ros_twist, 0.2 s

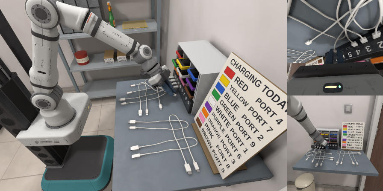R 672 -11 44, 59 -28 -76, 51 86 8, 11. Camera 559 -555 508, -3 75 -66, 100 0 -5

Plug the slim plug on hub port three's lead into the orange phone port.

twist: {linear: {x: -0.055, y: 0.148, z: 0.129}, angular: {x: -0.09, y: 0.06, z: 0.82}}
gripper: {position: 0.000}
